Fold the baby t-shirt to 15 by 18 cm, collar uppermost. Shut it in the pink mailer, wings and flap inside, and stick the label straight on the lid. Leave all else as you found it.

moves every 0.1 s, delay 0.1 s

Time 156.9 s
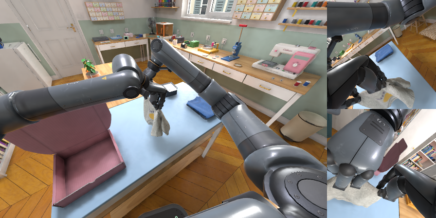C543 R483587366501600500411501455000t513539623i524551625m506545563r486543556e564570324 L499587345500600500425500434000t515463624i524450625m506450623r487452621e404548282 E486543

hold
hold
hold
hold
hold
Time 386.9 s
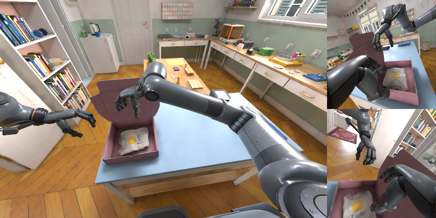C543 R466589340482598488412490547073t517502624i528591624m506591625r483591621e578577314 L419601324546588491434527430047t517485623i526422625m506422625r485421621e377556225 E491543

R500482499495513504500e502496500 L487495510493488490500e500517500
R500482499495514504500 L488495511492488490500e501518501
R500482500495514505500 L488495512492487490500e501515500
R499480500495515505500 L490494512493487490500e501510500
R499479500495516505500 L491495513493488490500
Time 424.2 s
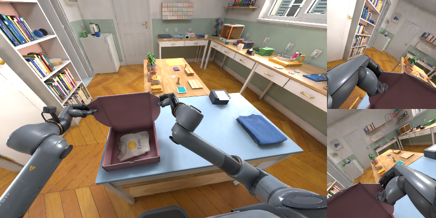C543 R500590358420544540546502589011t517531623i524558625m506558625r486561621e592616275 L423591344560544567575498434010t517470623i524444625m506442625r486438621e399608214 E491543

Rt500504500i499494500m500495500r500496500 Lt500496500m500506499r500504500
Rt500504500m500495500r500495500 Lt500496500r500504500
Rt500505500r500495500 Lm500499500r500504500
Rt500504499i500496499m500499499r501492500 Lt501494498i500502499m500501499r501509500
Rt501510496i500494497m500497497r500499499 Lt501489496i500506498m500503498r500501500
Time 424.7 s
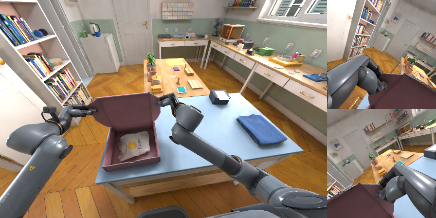C543 R500590358420544540546502589001t517535624i524552625m506553626r487555621e592616275 L423591344560544567575498434002t517466624i524449624m506446625r487443621e399608214 E491543

Rt502516494i499491496m500496497r500497499 Lt502485495i499508497m500505498r500503499
Ri499493496r500497499 Li499506497r500504498
Ri499492497m500496499r500498499 Lt502485495i499506497r500504498
Rr500497499
hold
R500500500500503500500m500496498 L500500500500497500500r500503499
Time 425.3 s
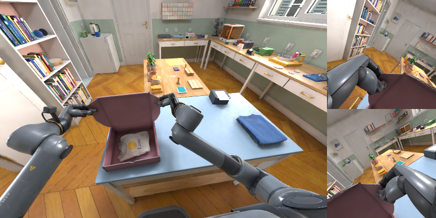C543 R500590358420544540546502589000t517536623i524550624m506552625r487554621e591616275 L423591345560544567575498434000t517465623i524451623m506448624r487445621e399608214 E491543

R499500500500506500500 L500500500500494500500
R498500500500507500500e491503504 L501500500499493500500
R498500500500508500500 L501500500499492500500
R498499500499509500500 L502499500500491500500
R497499500499509500500 L503500501500490500500
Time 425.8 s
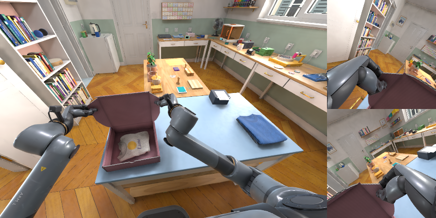C543 R499590358425544550556502583000t517536623i524549624m506552624r487554621e587617276 L423591345552545573582498443000t517465623i524451623m506448624r487444621e402612216 E491543

R496500500500510500500 L504500501500490500500
R496500500500511500500 L504500501499490500500
R495500500500510500500 L505501502499490500500
R495500501500509500500 L507501503500491500500
R494500501500508501500 L508501504500493500500
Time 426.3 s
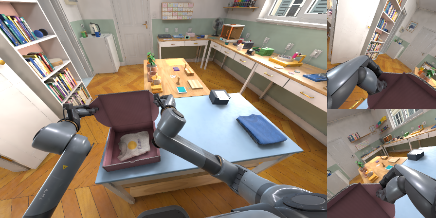C543 R498590358436545563570501571000t517536623i524550625m506552624r487554621e578619279 L424591346537545581591499459000t517464623i524450624m506448624r487445621e409618222 E491543

R492500501500506501500e486499507 L509501505500494499500
R490501500500505500500 L509501505500495499500t502488496i499508497m500505498
R490501500500505500500 L510501505500496500500
R491501500500504500500 L510501504500497500500i499510496
R491501499500503500500 L509501504500497500500
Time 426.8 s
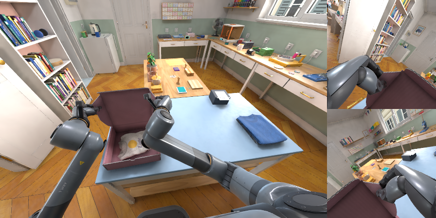C543 R495590359444544570579501562000t517537623i524552625m506552624r487552621e570619282 L428590347528545585595499469000t517463623i524448625m506448624r487447620e413621228 E491543

R492501499 L509502504
R492501500 L508502503499500499500
R493501500499499500500m500498500r500499500 L507501502
R493501499499500500500 L507501502
R493500499 L507501502500501500500
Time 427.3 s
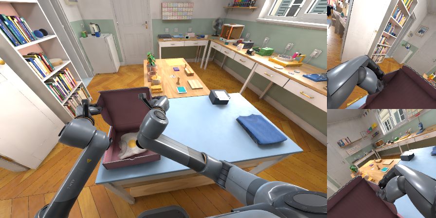C543 R493590359447545572581501559000t518537623i524553625m506551624r487551620e566619283 L430590348525545586596498473000t518463623i524448625m506449624r487448620e415622232 E491543

R493500499 L507501502
R494500499 L507501502500501500500
R494500498 L506501501
L505501501500501500500
L504501501t499488496m500503499
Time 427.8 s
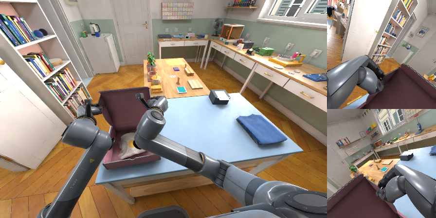C543 R491590358448545573582501558000t518537623i524554626m506552625r487550620e564619284 L431590348524545586597499474000t518464623i524447625m506449624r487448620e416622233 E491543

Rt500513495i499487495r500499500
hold
Lt499507500i500501500m500501500
Lt498512501i500501500m500500499
Lt498513502i500501500m500500499
Lt498513501m500501500
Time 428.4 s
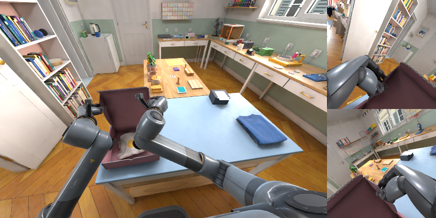C543 R491590358448545572581501558000t518537623i524554626m506552625r487549620e563619284 L432590348524545586597499474008t516471624i524445626m506448624r487448620e416622233 E491543

Lt498513500m500500501
Lt498513500
Lt498513500
Lt498511499
Lt498510499
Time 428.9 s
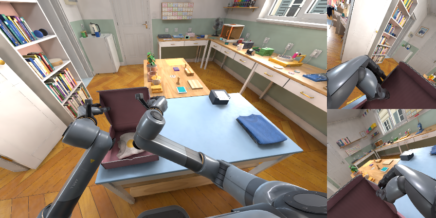C543 R491589358447545572581501558000t518537623i524554626m506552625r487549620e563619284 L432590348524545586596499474028t513491625i524444626m506448625r487448620e416622233 E491543

hold
Li500503499
Rt499513496r500499500 Lt500501500
hold
Rt499494500i500499500m500499500r500501500
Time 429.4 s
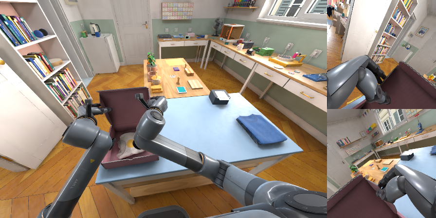C543 R491589358447545572581501558000t517537623i524554626m506552625r487549620e563619284 L432590348524545586596499474036t512499624i524444626m506448625r487448620e416622233 E491543

R498501500t499490501i500499500m500499500 Lm500499500
Rt498487502i500499500
Rt498487501m500499499
Rt498487500r500499500 Li500501500m500502499
Rt498487500
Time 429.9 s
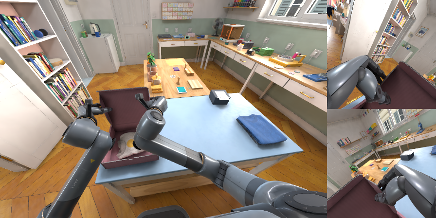C543 R491590358447545572581501559014t515523625i524555626m506552625r487550620e564619284 L432590348524545586596499474037t512499624i524444626m506447625r487448620e416622233 E491543

Rt498487500 Li500501500
Rt498487499i500499500
Rt498488499 Li500501500
Rt499491499m500499500
hold
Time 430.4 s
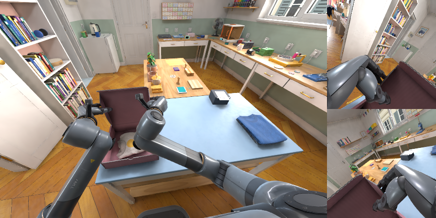C543 R491590358447545572581501559034t512504624i524555626m506552625r487549620e564619284 L432590348524545586596499474037t512499624i524443627m506447625r487448620e416622233 E491543

hold
R500500501500498500500t500501500 L500501501500502500500e494497498
R501500502500497500500t500501500 L497500501500504500500m500501500e492496495
R503500502500496500500m500500499 L495500500500505500500
R503500501501495500500 L494500500500505500500
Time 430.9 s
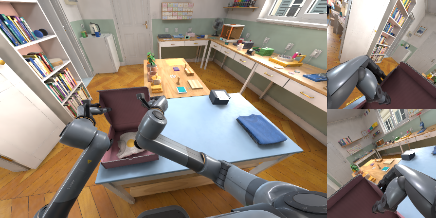C543 R491589358446545571580501560036t512501624i524555626m506552625r487549620e565619284 L431590348526544586596499471037t512499624i524443627m506447625r487448620e415621232 E491543

R504500501501494500500 L494500500500506500500
R505500502500494500500i500501500m500499500 L493499500500506500500
R505500502500494500500i500501500e515498499 L492499499500506500500
R504500502501494500500i500501500 L491499498501506501500m500501499
R505499502501493500500 L491498499501506501500i500499500m500502499
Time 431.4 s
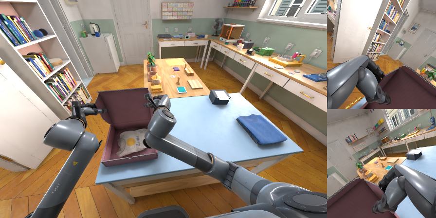C543 R493589359438544565572501569035t512502624i524553626m506552625r487549621e572619282 L427590347536545582592499460037t512499624i524444627m506447625r487448620e411619227 E491543

R506499502500492499500i500501501 L491498499500507500500i500499500
R508499503499490498500 L491499500499511501500i500499500e482486488
R508500504499487497500 L490499500498514502500e476480487
R509500504499485497500 L490499500497515503500e474476489
R510499504498484496500 L490499501497516503500e473473491
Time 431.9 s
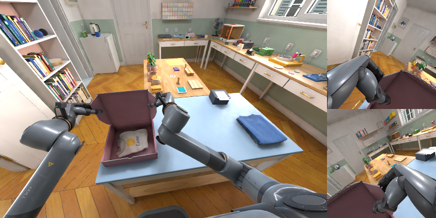C543 R496590360429546553560499580035t512502624i524554626m506552625r487549621e582617280 L423590347548546574584500445034t512499624i524447626m506449624r487448620e403613221 E491543

R510499504498483496500t500499499 L491499501497517503500t500501500
R509499504498483496500 L492498502497517503500
R508500504498484496500t500499500 L493499502497517503500
R507499504498483496500e525478505 L495499501497517503500
R505499504499483496500t500499500e524475507 L496499501497517503500
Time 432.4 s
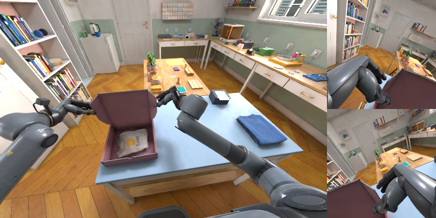C543 R501590361420554525529500596036t512501623i524554626m506552625r487549620e596610281 L418590347567554551560501420035t511500624i524447626m506449624r487448620e389597218 E491543

R504499503499483496500e521475507 L497498502498518503500
R503500502500483495500 L497499502499518504500
R502500502500483496500 L498499501499517504500
R502499502500484496500 L499499501499516503500
R502499503500485496500 L499498501499516503500
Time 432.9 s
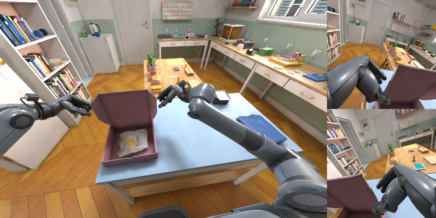C543 R502590362420561498497499600036t512500623i524554626m506552625r487549620e606597285 L417590347575560526532501405035t511500624i524447626m506449624r487448620e382584222 E491543

R501499502500486497500 L499499501499515503500
R501499502500487497500 L499499501499514503500
R501499501500488497500 L500499501500513503500
R500500501500488497500 L500499501500511503500
R500500501500490497500 L500500501499510503500
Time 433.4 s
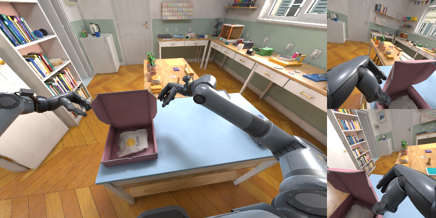C543 R503589362427565479472500596037t512500623i524554626m506552625r487549620e609587290 L416589347576565505507501400035t511500624i524447626m506449624r487448620e382584232 E491543

R500499501501492498500 L500500501499508502500
R500499500501495499500 L500499500500505501500
hold
hold
R499500500
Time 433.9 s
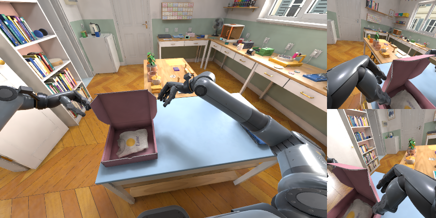C543 R503589362431567472462500593037t512500623i524554626m506552625r487549620e608585293 L416589347574567497496500400035t511500624i524447626m506449624r487448620e382583237 E491543

hold
hold
R501500501 L500500501
R501500502 L500500503 B498500501
R500500505 L499500505 B495500500
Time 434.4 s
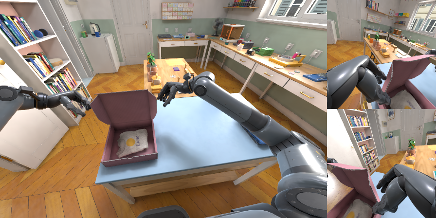C543 R503589362431567472462500593037t512500623i524554626m506552625r487549620e608585293 L416589347574567497497500400036t511500624i524447626m506449624r487448620e382583237 E491543

R498499506 L499499506 B492500500
R498499508 L498499508 B491500500
R499500510 L498500510 B489500500
R498500513 L498500513 B487500500
R498499514 L499500514 B486500500
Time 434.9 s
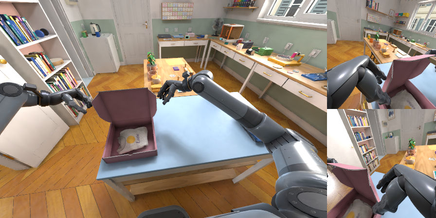C543 R502589367431567472462500593037t512500623i524554626m506552625r487549620e605585296 L415590352574567497496500400036t511500624i524446626m506449624r487448620e383583242 E491543

R498499513 L498500514 B485500500
R498500514 L498500515 B485500500
R498500515 L498500515 B485500500
R498499515500500500500 L498500514 B485500500
R497500513 L498500513 B486500500
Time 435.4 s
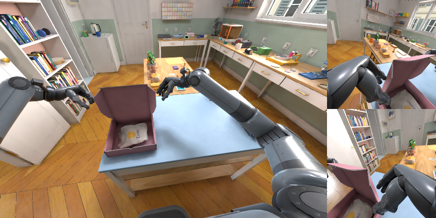C543 R501589375431567472462500593037t512500623i524554626m506552625r487549620e600584301 L414590360574567497496500400036t511500624i524446626m506449624r487448620e385583251 E491543

R498500511 L499499512 B487500500
R499500511 L499499511 B489500500
R499500509 L499500509 B491500499
R499500507 L499501507 B493500499
R499501505 L499501505 B495500500
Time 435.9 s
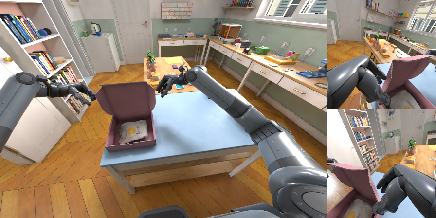C543 R500589381431567472462500593037t512500623i524554626m506552625r487549620e596584304 L413589366574567497497500400036t511500624i524446626m506449624r487448620e387582257 E491543

hold
hold
hold
hold
hold
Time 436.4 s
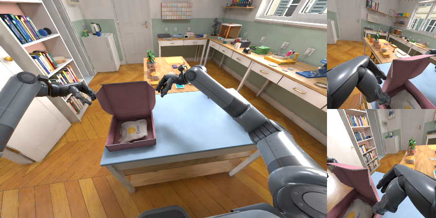C543 R500589382431567472462500593037t512500623i524554626m506552625r487549620e595583304 L413590367574567497497500400036t511500624i524446626m506449624r487448620e387582257 E491543

R498500499 L501500499
R496500499 L502501498
R495500499 L502501498
R495500499 L502501498
R494500498 L503501498
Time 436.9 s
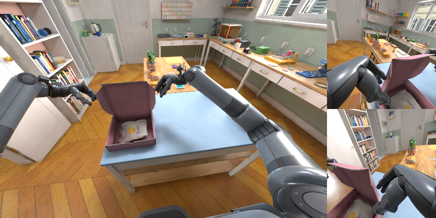C543 R499589382431567472462500593037t512500623i524554626m506552625r487549620e595584304 L413590366574567497497500400036t511500624i524446626m506449624r487448620e387582257 E491543

R494500497 L503500498
R494500497 L503500498
R494500497 L504500498
R494500495 L505500498
R494499494 L505500498
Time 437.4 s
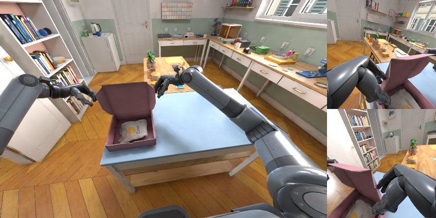C543 R495589380431567472462500593036t512500623i524554626m506552625r487549620e593584305 L415590365574567498497500400036t511500624i524445626m506449624r487448620e387583255 E491543

R495499494 L506500498i500499501
R495500494 L506500498
R494500495 L506500498
R494500496 L506500499
R495500497 L506500500
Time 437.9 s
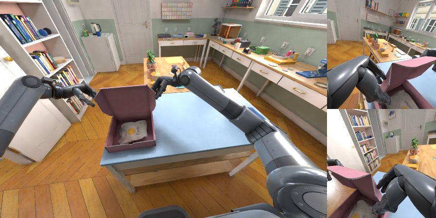C543 R492589377431567472462500593036t512500623i524554626m506552625r487549620e593585304 L418590364574567498497500400036t511500624i524445626m506449624r487448620e387584254 E491543

R495501498 L506500500
R495501498 L505500500
R495500498 L505501500
R495500498t500501500 L505501500
R495500499t500502500 L505501500t500500499
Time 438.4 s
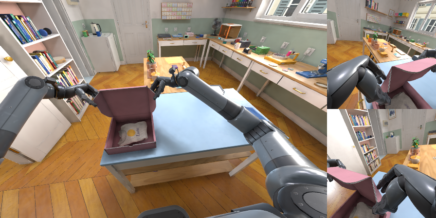C543 R490590377431567472462500593036t512499623i524553625m506552625r487549620e592585305 L421590365574567498497500400037t511500623i524445626m506449624r487448620e387584254 E491543

R494500498t500503501 L507501500t500501499
R493501498t501506502 L508501500t500502500
R493501498t502509502 L508501500t501497500i500497501
R493501497 L509501501t502493501
R493501497 Lt502489502
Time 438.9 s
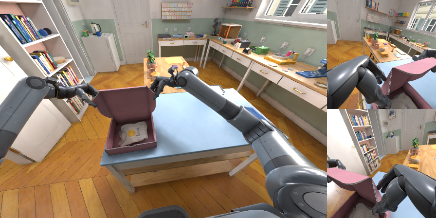C543 R489590377431567473463500593037t511499623i524552625m506552625r487549620e592585305 L421591365574568498498500400038t511504622i524450624m506449624r487448620e387584254 E491543

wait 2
R492501496
hold
R495501497 L506501500
R498501498 L503501499
R502501498 L499501498
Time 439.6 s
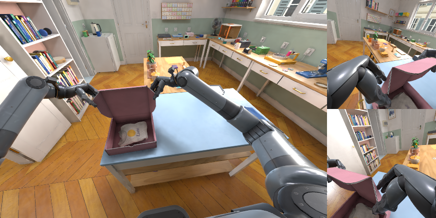C543 R490589377431567473463500593036t511500624i524553625m506552625r487549620e592585305 L421590365574567498497500400038t511503623i524449625m506449624r487448620e387584255 E491543

R508501499 L493501497
R515502500t499494498 L487502495t500500499
R519501500t499489497i500499500 L482501493t499505499
R522499499t499493498 L480499491t499504499
R523499498t500499500 L479499490
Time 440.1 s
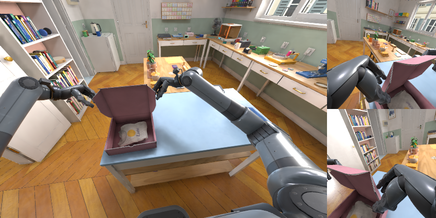C543 R495590377431567472462500593036t512500623i524555626m506552625r487549620e595585303 L416591363574567498497500400035t512498623i524445626m506449624r487448620e386584253 E491543

R522499497 L480500490
R519501497t500502501 L484500491
R511500499t500501500 L491500495
hold
hold
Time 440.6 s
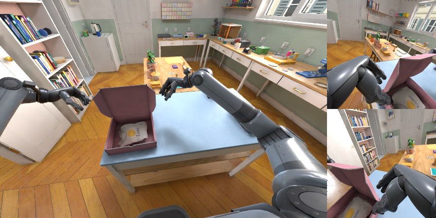C543 R505590376431567472462500593037t512500623i524555626m506552625r487549620e601585299 L407591358574567498497500400037t511500623i524445626m506449624r487448620e385583249 E491543

R500500500
hold
hold
hold
R501499500 L501499500
hold
